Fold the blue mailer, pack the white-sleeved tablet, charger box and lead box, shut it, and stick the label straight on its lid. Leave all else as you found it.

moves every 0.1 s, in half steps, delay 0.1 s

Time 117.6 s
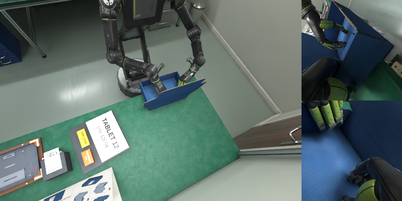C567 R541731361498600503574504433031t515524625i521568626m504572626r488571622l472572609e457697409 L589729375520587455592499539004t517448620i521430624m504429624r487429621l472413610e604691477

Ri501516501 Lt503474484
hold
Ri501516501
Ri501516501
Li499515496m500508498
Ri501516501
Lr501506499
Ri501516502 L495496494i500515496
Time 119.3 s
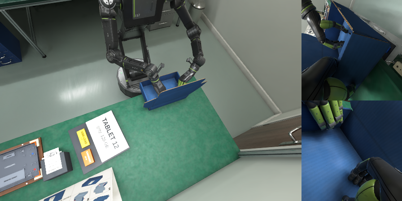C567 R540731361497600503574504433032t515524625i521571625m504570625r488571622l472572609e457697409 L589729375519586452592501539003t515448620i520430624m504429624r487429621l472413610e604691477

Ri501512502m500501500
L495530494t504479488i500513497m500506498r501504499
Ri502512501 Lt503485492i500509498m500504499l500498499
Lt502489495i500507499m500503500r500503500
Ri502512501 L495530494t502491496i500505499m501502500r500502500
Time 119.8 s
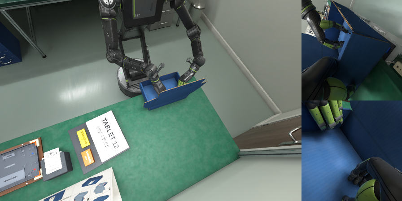C567 R540731361498600503574503433032t515524625i521571626m504570625r488571622l472572609e457697409 L589730375519586452592501539004t515448620i520430624m504429624r488429621l472413610e604691477

L495526496t502493497i501503500
Lt502493497i501502500m500501500r500502500
L496526497t502494498
Ri502512502 L496528497t502495498i500501500m499500500
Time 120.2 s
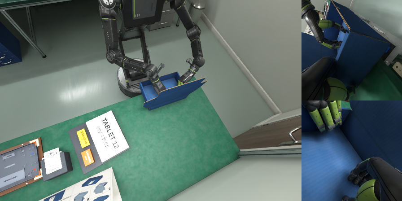C567 R540731361498600503574504433032t515524625i521570625m504570625r488571622l472572609e457697409 L588731375518586453592501539005t514450621i521430625m504429624r487429621l473414610e604691477

hold
Lt502493498i500502500m500502500
Ri501511502
hold
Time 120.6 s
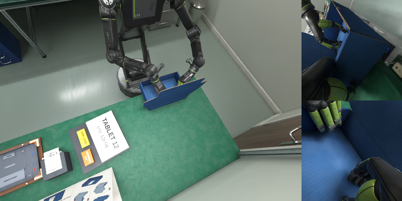C567 R540731361498600503574504433032t515524625i521571625m504570625r488571622l472572609e457697409 L588731375518587454592502539006t514451622i521430625m503430625r487430622l473414610e603691477

Li500503499
R495530503 L498524496t501496499i500501500m500501500r500501500l500498499
R495522503 L499520498t500500499i500499500m500500499r500501500l500499500
R495516503 L497516499t500502500i500497500m500498500r500498500l500498499
R496510502i501509501 L497514499t500504500i500495500m500495500r500495500l500495499
R496502502 L498510501t500516501i500493500m500492501r500492500l499492497
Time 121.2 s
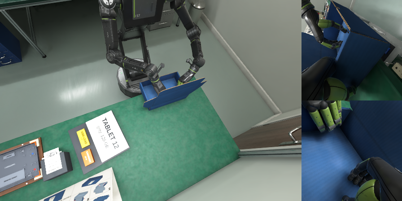C567 R540731361497600504574505433032t515524625i521572626m504570625r488571622l472572609e457697409 L588731375518587454592502539008t514453622i521430625m504429624r487430622l473415610e604691477

R498496501 L498506501t501522501i500496500m500495500r500495500l500496499
R503494501497504499500i501506500 L498482501t501518501i500501500m501500500r500501500l499497499
R511494504487512491500i500501500 L498442501t501510501i500506500m500505500r500506500l499500500
R516494510479518486500i499493499 L498414505500496500500t500504501m500507501r500506500l499502500
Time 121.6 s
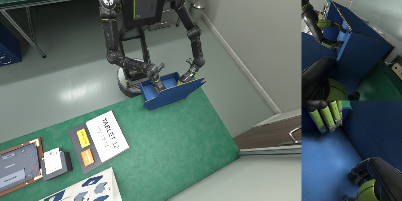C567 R540730361496600504573506432036t515524625i522579627m504570625r488571622l472572609e457697409 L588730375518587455592501539033t515472623i521424625m504423625r487424622l473411609e604690477

R517496512478520484500i499491499 L500414518502492504500l499503500
R519498511480518483500 L502430530505486511500m500503500l500505500
R521498505480518483500 L506446538506480517500l500507499
R518498500481516485500 L507460544507476519500l500508498
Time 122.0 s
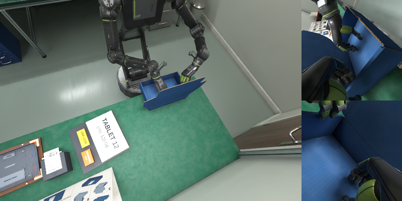C567 R545730362507599489562487423032t515524625i521571626m504570625r488571622l472572609e457703415 L589713378518589457589503545031t515476624i521430625m504430626r488429622l473418611e609686479

R519498497485514488500 L507462548507476519500l500507498
R523500479486512489500 L505462549508474521500l499503499
R530502449489510492500 L505462549508474521500
R528504436493506495500 L506470538507478519500
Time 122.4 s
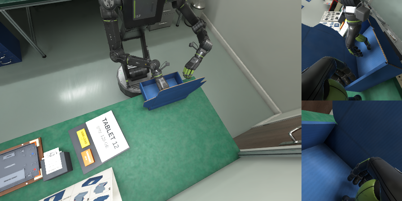C567 R550730360515596475551471419032t515524624i521570626m504570625r488571622l472572609e460706420 L590704388512593465578513561031t515476624i521430625m504430625r488429622l473427610e613684488

R521504444 L506486517505484515500
R515506454 L506494504505488511500
R511506456t499499500 L505494502505488509500
R511506456e524474477 L505494502505488509500
